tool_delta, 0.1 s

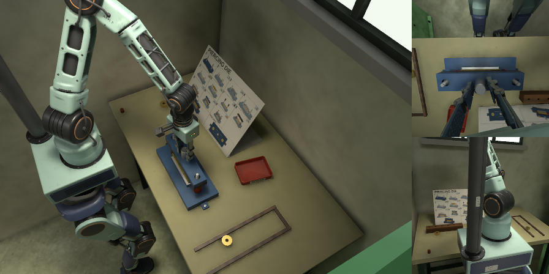R -59 943 636, 0 100 0, -68 0 73, 36. Base. Camera 1099, 1 80 60, 100 -2 0

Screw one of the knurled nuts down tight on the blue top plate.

R500500485500500500513
